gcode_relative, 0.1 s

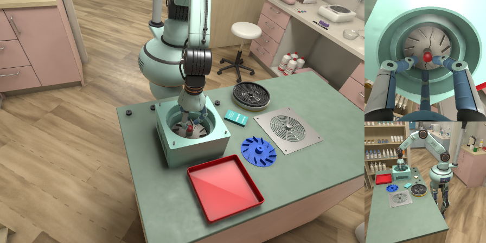R -161 -535 970, 0 0 -100, 25 -97 0, 35, tips 0 -26 147, 22 13 147, -22 13 147. Base. Camera -414 -1019 1560, 29 61 -74, 93 -35 7

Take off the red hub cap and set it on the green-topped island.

G91 G1 X2.5 Y-1.3 Z-0.1 A0.0 B0.0 C0.0 S35.2
